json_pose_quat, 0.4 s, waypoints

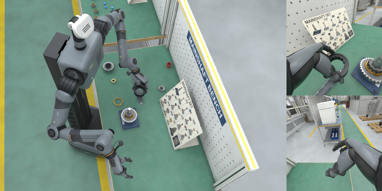R 515 -501 404, 62 25 -74, 29 -95 -8, 48, tips 17 2 124, 28 90 125, 6 44 75, -13 40 66. L 389 131 169, 0 -45 -89, -100 -9 5, 56, tips 16 4 124, 28 -92 126, 6 -45 64, -14 -43 56. Base. Camera 612 -867 1922, -9 48 -87, 95 30 6
{"right": {"position": [0.515, -0.501, 0.404], "rotation": [0.089, -0.925, -0.125, -0.347], "gripper": 0.048, "thumb": [0.017, 0.002, 0.124], "index": [0.028, 0.090, 0.125], "middle": [0.006, 0.044, 0.075], "ring": [-0.013, 0.040, 0.066]}, "left": {"position": [0.389, 0.131, 0.169], "rotation": [0.172, 0.721, -0.653, 0.154], "gripper": 0.056, "thumb": [0.016, 0.004, 0.124], "index": [0.028, -0.092, 0.126], "middle": [0.006, -0.045, 0.064], "ring": [-0.014, -0.043, 0.056]}, "base": [0.000, 0.000, 0.000]}

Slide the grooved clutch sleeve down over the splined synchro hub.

{"right": {"position": [0.514, -0.501, 0.404], "rotation": [0.090, -0.925, -0.125, -0.347], "index": [0.027, 0.091, 0.125], "ring": [-0.013, 0.041, 0.066]}, "left": {"position": [0.374, -0.018, 0.214], "rotation": [0.197, 0.619, -0.749, 0.126], "gripper": 0.041, "thumb": [0.022, -0.033, 0.125], "index": [0.025, -0.054, 0.121]}}
